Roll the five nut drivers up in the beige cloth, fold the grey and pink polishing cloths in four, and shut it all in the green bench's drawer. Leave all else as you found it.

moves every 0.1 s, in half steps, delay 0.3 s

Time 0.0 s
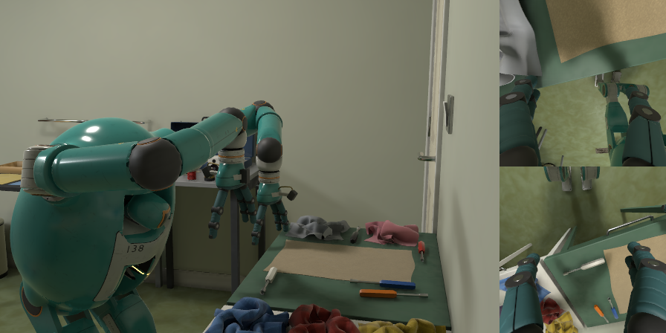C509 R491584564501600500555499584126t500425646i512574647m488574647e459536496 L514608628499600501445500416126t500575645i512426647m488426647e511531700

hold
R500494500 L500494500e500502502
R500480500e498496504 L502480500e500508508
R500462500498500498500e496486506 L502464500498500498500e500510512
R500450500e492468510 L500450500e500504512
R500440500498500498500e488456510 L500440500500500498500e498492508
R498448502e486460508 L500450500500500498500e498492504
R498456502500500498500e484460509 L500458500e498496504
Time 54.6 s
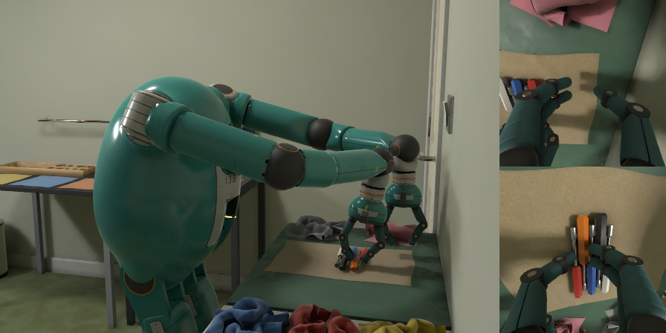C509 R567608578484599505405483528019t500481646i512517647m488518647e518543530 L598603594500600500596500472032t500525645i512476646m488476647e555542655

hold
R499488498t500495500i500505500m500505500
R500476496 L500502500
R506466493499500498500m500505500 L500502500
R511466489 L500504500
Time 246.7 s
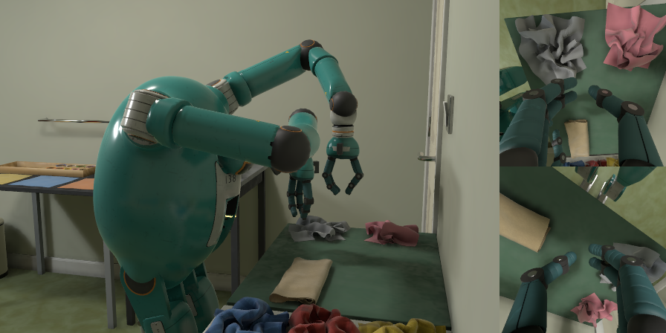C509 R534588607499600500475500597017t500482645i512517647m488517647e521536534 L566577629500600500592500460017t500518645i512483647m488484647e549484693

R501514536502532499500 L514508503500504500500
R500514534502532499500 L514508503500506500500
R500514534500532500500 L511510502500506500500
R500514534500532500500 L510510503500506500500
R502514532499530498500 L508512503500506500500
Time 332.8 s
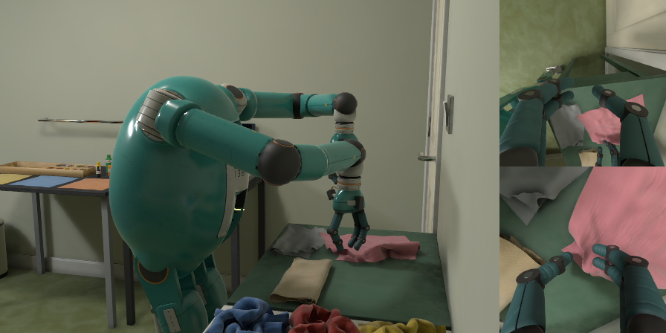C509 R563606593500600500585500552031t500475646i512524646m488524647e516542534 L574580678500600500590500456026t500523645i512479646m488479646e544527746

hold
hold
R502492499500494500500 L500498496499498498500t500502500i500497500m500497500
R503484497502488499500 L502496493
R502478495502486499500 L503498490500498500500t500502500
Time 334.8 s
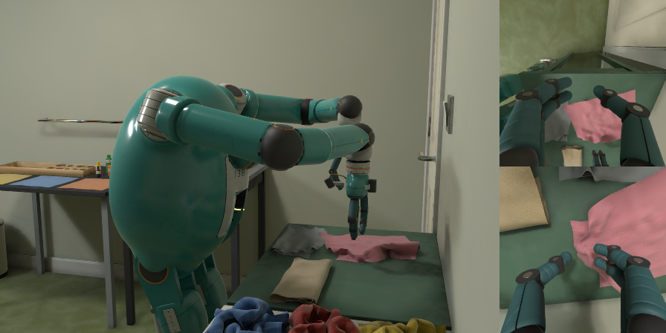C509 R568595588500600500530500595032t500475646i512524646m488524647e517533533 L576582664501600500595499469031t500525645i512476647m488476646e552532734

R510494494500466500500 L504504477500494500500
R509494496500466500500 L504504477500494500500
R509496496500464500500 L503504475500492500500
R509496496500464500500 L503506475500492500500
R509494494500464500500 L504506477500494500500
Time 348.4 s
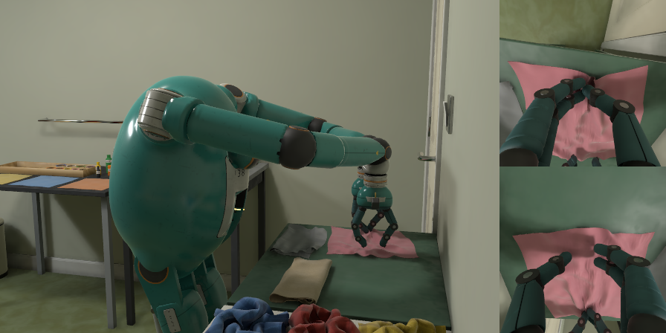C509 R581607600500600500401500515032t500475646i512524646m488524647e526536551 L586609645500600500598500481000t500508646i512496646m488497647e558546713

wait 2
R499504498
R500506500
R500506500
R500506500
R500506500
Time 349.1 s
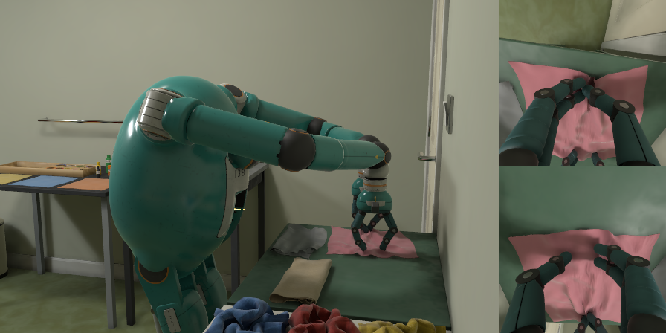C509 R581609600501600500401501514032t500475646i512524646m488524647e525538552 L586609645500600500598500481000t500508646i512496646m488497647e558546713

R500506500
R500506500
hold
R500502500
hold
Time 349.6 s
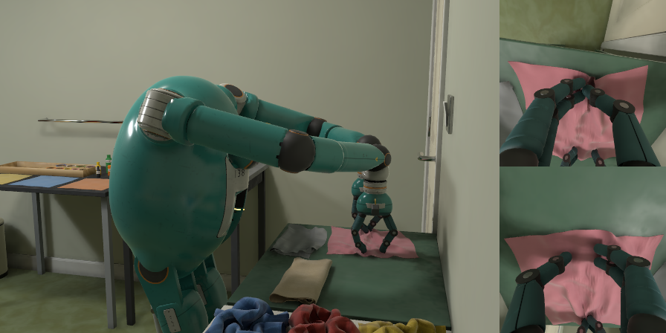C509 R581610601500600500401501514032t500475646i512524646m488524647e525539552 L586609645500600500598500481000t500508646i512496646m488497647e558546713

hold
Rt500506500i500495500m500495500
R500504500
hold
Rt500506500i500495500m500495500
R497506499t500505500i500495500m500495500
Rt500505500m500495500 L500500500
Rt500505500i500495500m500495500
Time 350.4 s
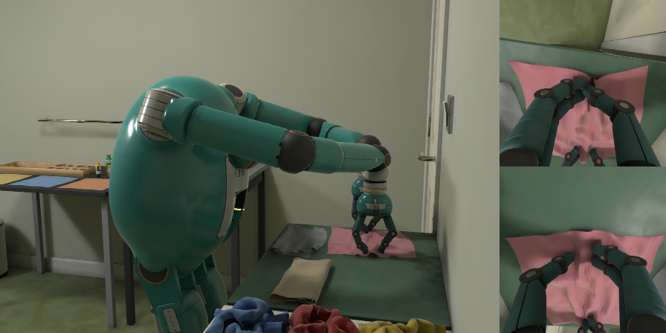C509 R581610601501600500401501514023t500480646i512520646m488520646e525539552 L586609645500600500598500481000t500508646i512496646m488497647e558546713

Rt500505500i500495500m500495500
Rt500505500m500495500
Rt500505500i500495500m500495500
R500504500t500505500i500495500m500495500
Rt500504500m500495500
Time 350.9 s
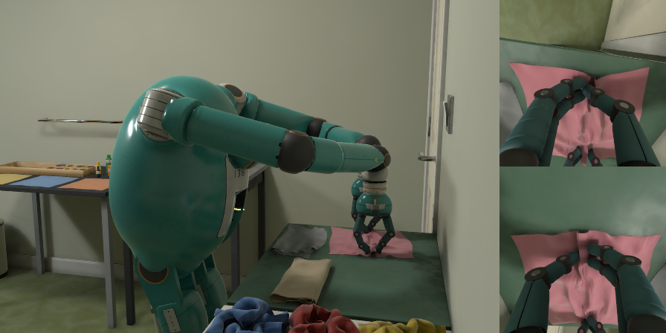C509 R581610601501600500401501514008t500488645i512513646m488513646e525539552 L586609645500600500598500481000t500508646i512496646m488497647e558546713

Rt500504500i500495500m500495500
Rt500504500i500495500m500495500
Rt500505500i500495500m500495500
R499506498t500501500i500494500m500494500
Rt500500499i500493499m500498499
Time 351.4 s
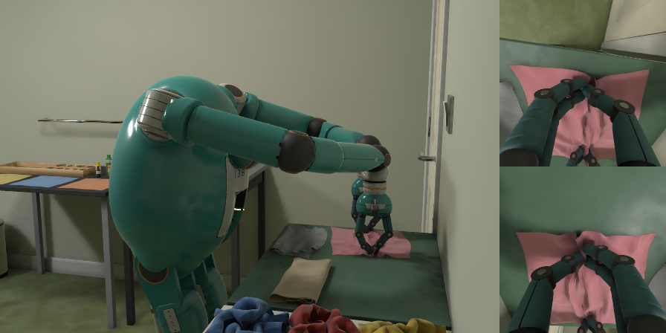C509 R581610601501600500401501514000t500493646i512507647m488508647e525539552 L586609645500600500598500481000t500508646i512496646m488497647e558546713

Rt500507497i500494497m500493497
R501506497t500513494i500491495m500490495
Rt500517492i500489494m500488494
hold
hold
hold
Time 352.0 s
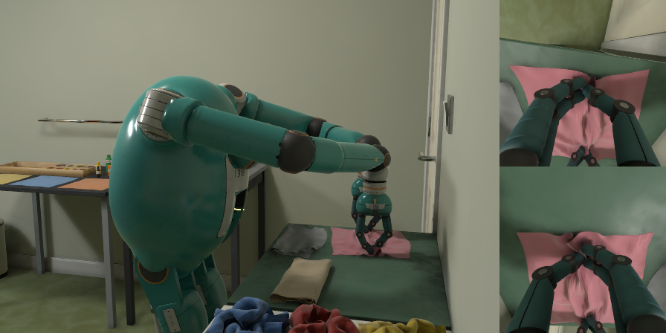C509 R581610601501600500401501514000t500494646i512506647m488506647e525539552 L586609645500600500598500481000t500508646i512496646m488497647e558546713

hold
hold
R499506498
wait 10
R501498497 L501492497
R500488496 L503482497
R500476496501502502500t500515493 L505474496
R500468496 L505468496
R503464497500504500500 L507464495500498500500
R504460494500504500500 L510460492
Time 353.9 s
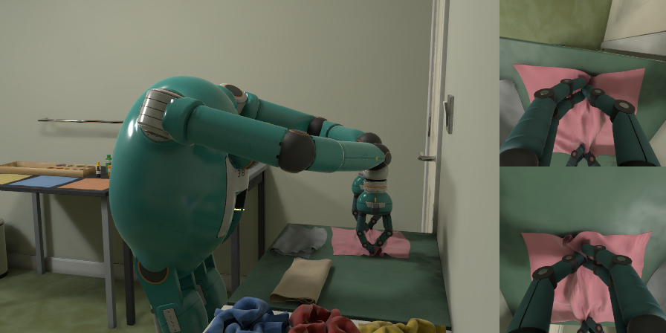C509 R581609600500600500401500515000t500494646i512506647m488505647e525538552 L587606644500600500598500481000t500508646i512496646m488497647e558545713

R505460490501504502500 L513462489500502500500
R505462485501504502500 L515464483500504500500
R507462484500506500500 L516466481500504500500
R510462481500506500500 L518464480500506500500
R510462481500506500500 L518466480500506500500
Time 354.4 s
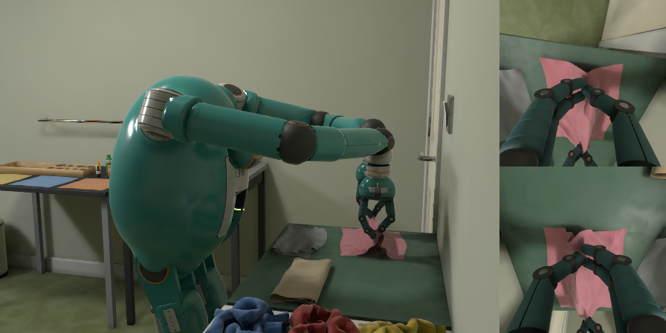C509 R582597598499600500402499519000t500494646i512506647m488506647e525532549 L590595642500600500598500481000t500508646i512496646m488497647e561539710

R510464481500504500500 L520466479500506500500
R510464481500504500500 L520466479500506500500
R508464482500506500500 L518466480500504500500
R509466484500506500500 L516468481500504500500
R507470484500504500500 L516472485500504500500
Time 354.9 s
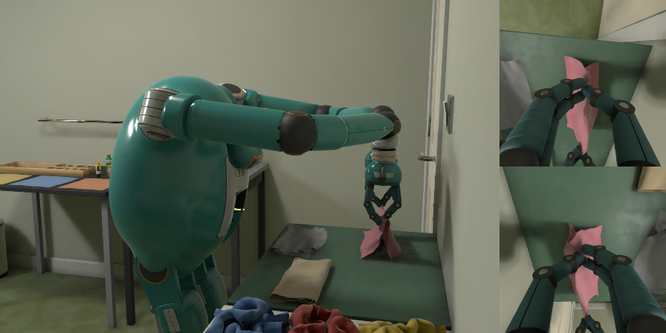C509 R585587592500600500403500523000t500494646i512506647m488506647e525527547 L595586636500600500597500475000t500508646i512496646m488497647e563534703

R506478487500504500500 L513478489500504500500
R505484491 L509484490
R502490495 L504492494
hold
hold
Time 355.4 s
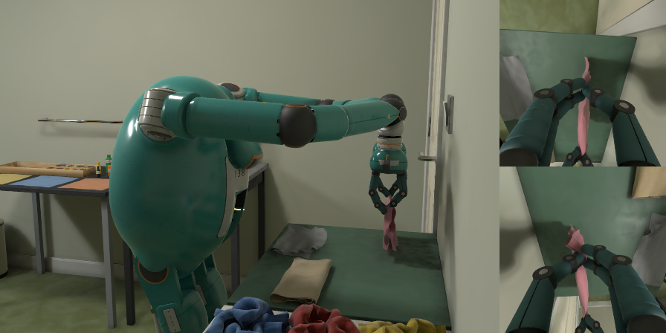C509 R587580589500600500404500528000t500494646i512506647m488506647e525524546 L598579632500600500596500472000t500508646i512496646m488497647e564530698

hold
hold
hold
L503500501
hold
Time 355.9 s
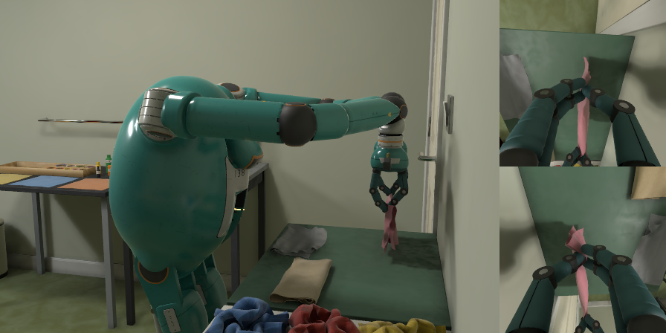C509 R587579588500600500404500528000t500494646i512506647m488506647e525523546 L599578632500600500596500472000t500508646i512496646m488497647e564529697

hold
hold
hold
hold
hold
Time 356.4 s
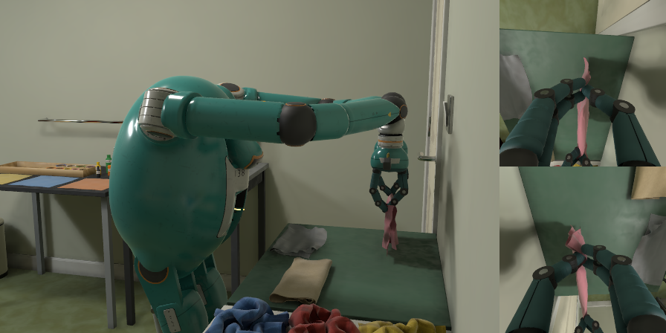C509 R587579589500600500404500528000t500494646i512506647m488506647e525523546 L599578632500600500596500472000t500508646i512496646m488497647e564529697

hold
hold
hold
R496506501 L496506501
R493512503499500498500 L492512501501500497500
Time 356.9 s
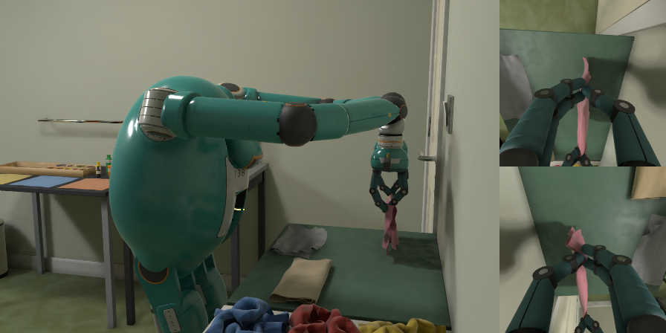C509 R587579589500600500404500528000t500494646i512506647m488506647e525523546 L599578632500600500596500472000t500508646i512496646m488497647e564529697

R488516503499500496500 L488518503
R486518503499502496500e492504484 L486520503499502496500
R483522505498502494500 L485524506498500494500
R481526505497500493500 L481526507498500494500
R477528507497500493500 L477530507498500494500
R475528508499500492500 L477530507497500493500
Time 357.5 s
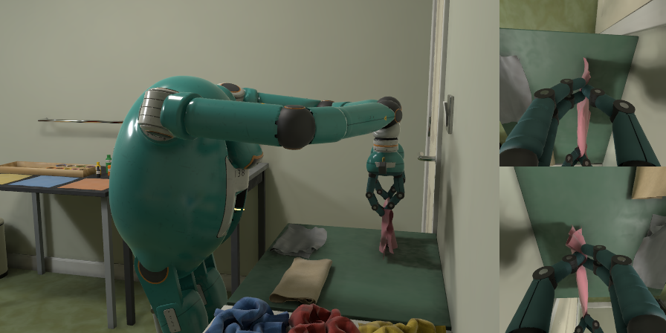C509 R584583589502600499404503528000t500494646i512506647m488506647e524525543 L596582633503600499596497472000t500508646i512496646m488497647e564532701

R474530506499500492500 L475530508496500491500
R474532506497500493500 L472530507498500490500
R475530508497500493500 L473530508499500492500
R475528508496500491500 L473530508497500493500
R472528507496500491500 L473528508496500491500
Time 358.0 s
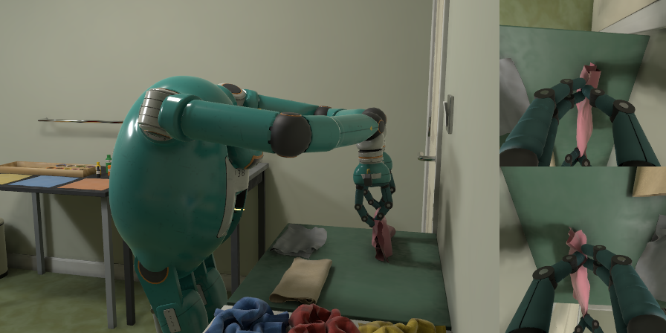C509 R578591591510599497405511528000t500494646i512506647m488506647e520529538 L590590635510599497595489472000t500508646i512496646m488497647e562537707

R469526508496500491500 L471526509496500491500
R469524510496500491500 L469522508496500491500
R469524510497500493500 L467524509497500493500
R469524508499500492500 L468524511499500492500
R469524508498500490500 L468524511498500490500
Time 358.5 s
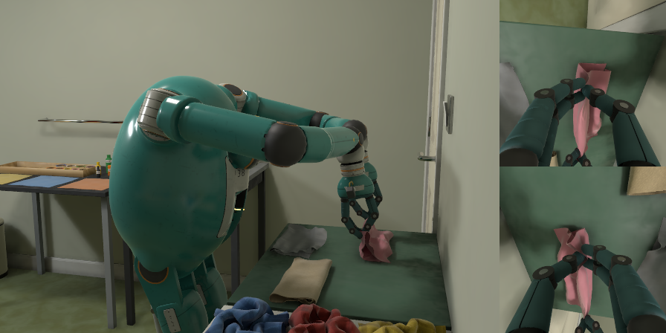C509 R570598593519598494406520527000t500494646i512506647m488506647e518533534 L583598637519598495594480473000t500508645i512496646m488497647e559542714

R467522509497500493500 L467520509497500493500
R467518509497500493500 L467518509497500493500
R468514511497500493500 L468516511498500494500
R469512508498500494500 L468512511498500494500
R473510508499500496500 L471508509500500494500
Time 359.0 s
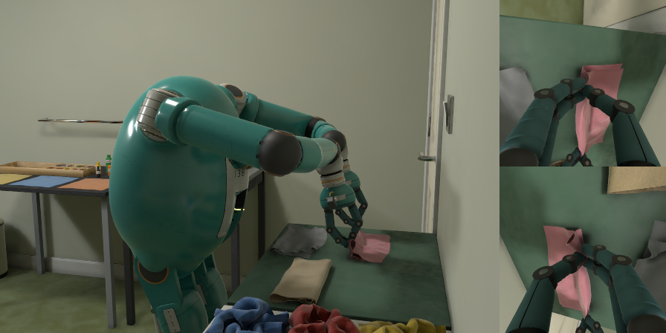C509 R562604596527596492408528527000t500494646i512506647m488506647e515538532 L574603639527596492592472473000t500508645i512496646m488497647e556547718

R477508507499502496500 L477508507
R481508505499500496500 L481508505499500498500
R484506504 L484506504499500498500
L493504503499500498500
R498500501
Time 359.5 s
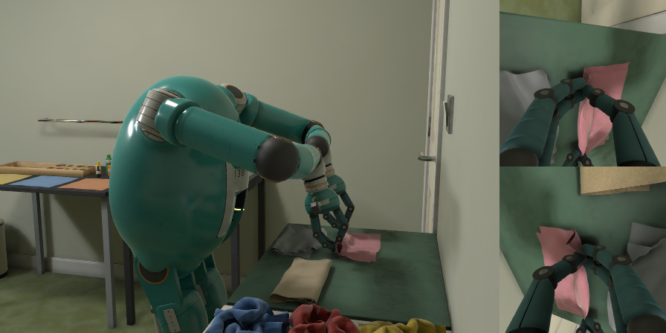C509 R554607598532594491409533527000t500494646i512506647m488506647e514540532 L566606641532594491591467473000t500508645i512496646m488497647e554550721

L500500500
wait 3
L500498500
R500500500499500498500
hold
hold
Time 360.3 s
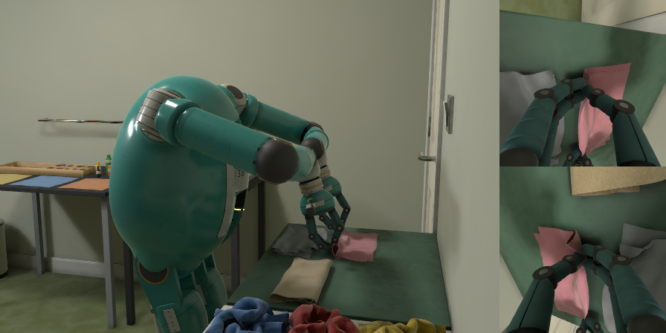C509 R553607598532594491409533526000t500494646i512506647m488506647e514541532 L565607642533594491590466474000t500508645i512496646m488497647e554550721

hold
R496498501t500512494i500490496m500491496 L496498500t500489494i500507496m500508495
R493498503t500501497i500500498m500500498 L492498501t500499497i500498498m500498498
R493496503t500489499i500510499m500511499 L490498502t500510500i500488500m500487500
R493498503t500485500i500514500m500514500 L491498504t500514501i500485501m500484501
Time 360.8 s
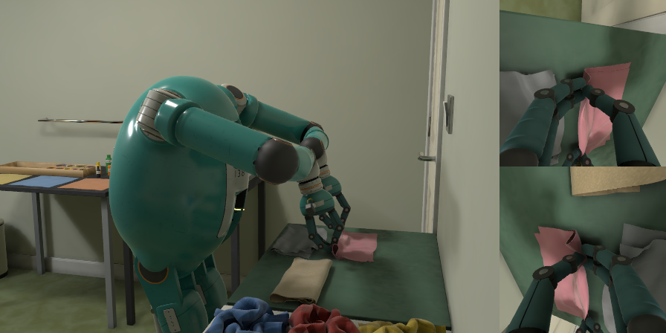C509 R553607599533594491410534526000t500494646i512506647m488506647e514541532 L565607642533594491590466474000t500508645i512496646m488497647e554550721

R491498504t500484501i500515500m500515500 L491498504t500514502i500485502m500484501
R490498502t500492501i500508501m500508501 L491498504t500507500i500492500m500491500
R490496502i500503500m500503500 L491498504t500502500i500497500
R490496502 L490498502m500499500
R491498504 L492498501
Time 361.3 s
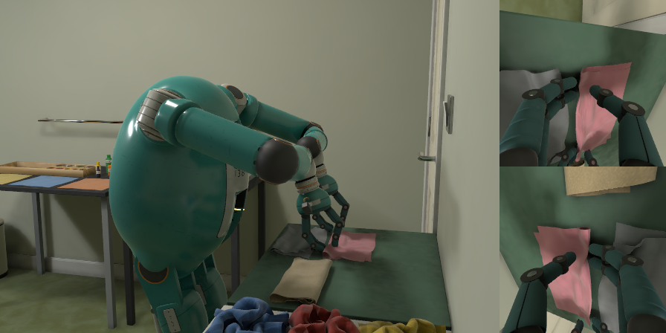C509 R550606599533594491410534526024t500479645i512520647m488520646e514541532 L562606643533594491590466474023t500521646i512480647m488481647e553551722

R493498503 L492498501
L494498502
hold
hold
hold
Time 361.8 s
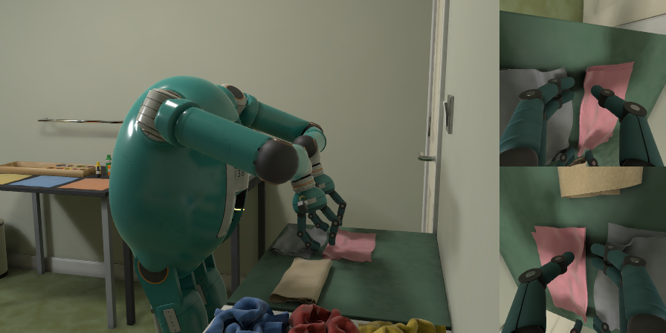C509 R548606600533594491410534526024t500479646i512520647m488520646e514541532 L560605643533594491590466474024t500521646i512480647m488480647e553551722

R500496500t500492500i500508500m500508500 L499482503501500504500t500504500i500496500m500497500
R500492500t500487500i500513500m500513500 L498466505502502510500
R499488498499500498500 L500462506503506512500m500497500
R497486499 L504468509504510509500
R497482499499500498500 L505474513506516509500
R497482499499500498500 L507480517507524508500
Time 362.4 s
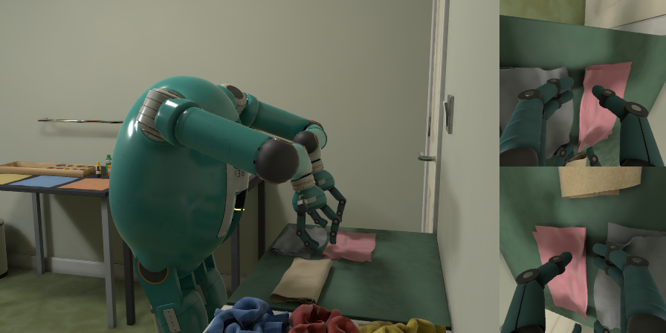C509 R548604600533594491410534526040t500470646i512528647m488528647e514540532 L559601644528596491591470472030t500524646i512477647m488477647e554547723

R499482496499502496500 L508482520508528510500
R500480494 L510482520509530512500
R498480490498500494500 L511478522509532512500
R499482486497500493500 L511478522508534510500
R500484483497500493500 L511480522509534512500
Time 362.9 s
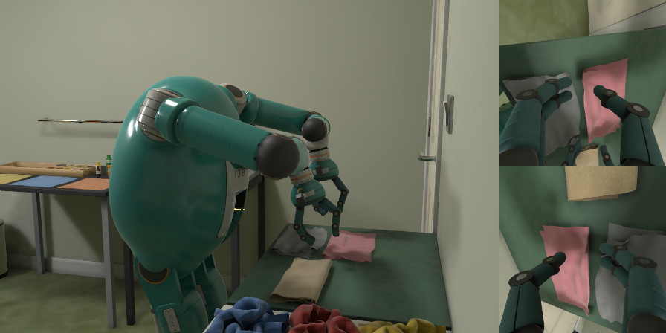C509 R548600599536593489411537527050t500466646i512533647m488533647e515537531 L561594648518598493586481453032t500525646i512476647m488476647e555539727

R499484481497500493500 L511480522509534512500
R500486478497500493500 L511478523509534512500
R498488479497500493500 L511478522508534510500
R498486479497500493500 L508482520507534508500
R501486480499500492500 L505488519506534504500
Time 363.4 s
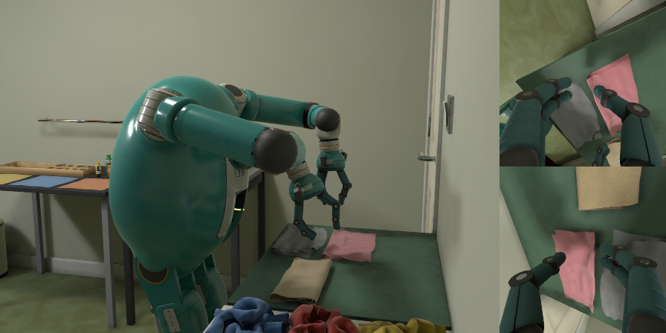C509 R548595595541590487414543525050t500466646i512533647m488533647e513534528 L563589654506600497568494427032t500525646i512476647m488476647e554532731

R501486480499500492500 L504492516503536501500
R499488481497500493500 L506492515500536500500
R498488479496500491500 L506492515500536500500
R499490481496500491500 L503492514500536500500
R499492481497500493500 L503492514500538500500
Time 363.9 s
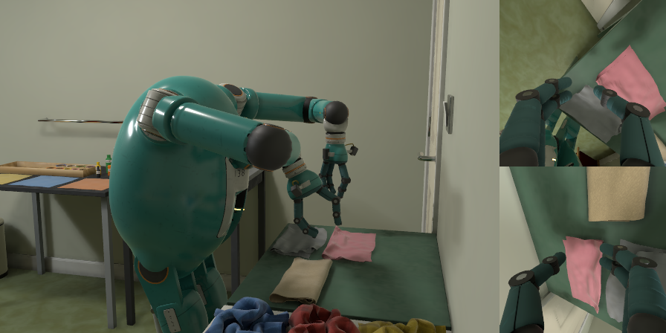C509 R548591589548587486417550525050t500466646i512533647m488533647e509532523 L565585659500600500541500409032t500525646i512476647m488476647e553529733

R500494483497500493500 L505494513502536499500
R500496483497500493500 L505494513502536499500
R500496483497500493500 L505492513500534500500
R500496485499500492500 L503492512500532500500
R501496487499500492500 L502496510500528500500
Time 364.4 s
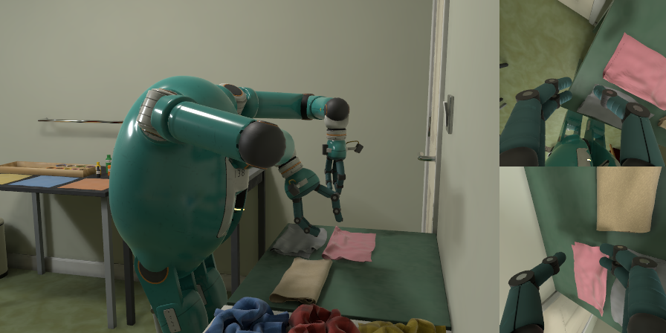C509 R548589584555582484421557523050t500466646i512533647m488533647e506530520 L566583663501600500508500400032t500525646i512476647m488476647e552526736

R499496487498500494500 L502496510500524500500
R500498489498500494500 L502496510500522500500
R501498491 L503496507502518499500e498488505
R500498494499500496500 L502498506502514499500
L501498502500508500500
